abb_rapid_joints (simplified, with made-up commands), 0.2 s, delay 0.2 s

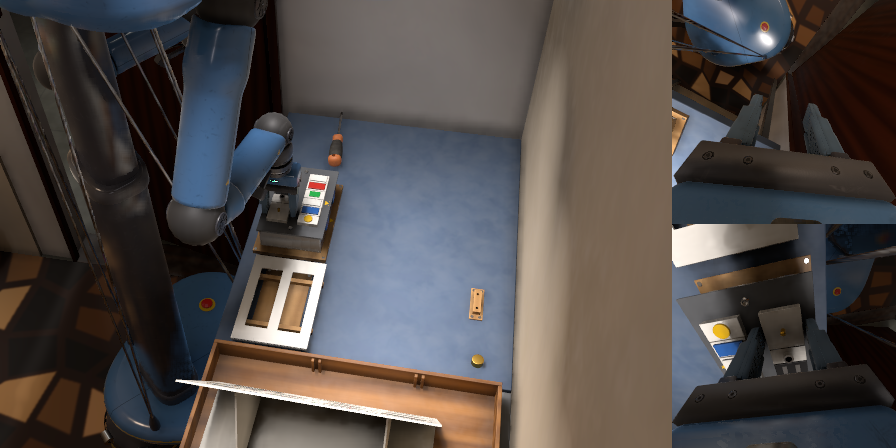R joints -33 -39 122 0 -84 -10, 177 -154 901, 0 0 -100, -68 73 0, 53. L joints 3 -36 130 0 -94 -24, 215 223 948, 0 0 -100, 36 93 0, 53. Torso joints 833. Base. Camera -441 -1192 2214, 39 53 -75, 80 -60 0
T_ROB_R: MoveAbsJ [-32.6,-38.7,122.4,-0.1,-83.7,-10.5], v10, fine, tool0;
T_ROB_R: g_MoveTo 52.8;
T_ROB_L: MoveAbsJ [2.8,-36.0,129.8,-0.1,-94.1,-23.9], v10, fine, tool0;
T_ROB_L: g_MoveTo 52.8;
Set_torso [832.9];
Set_base [0.0,0.0,0.0];

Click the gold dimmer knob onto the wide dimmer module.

T_ROB_R: MoveAbsJ [-15.5,-36.3,126.5,-0.1,-94.1,-15.8], v400, fine, tool0;
T_ROB_R: g_MoveTo 34.8;
T_ROB_L: MoveAbsJ [2.9,-35.9,129.7,-0.1,-94.2,-24.0], v10, fine, tool0;
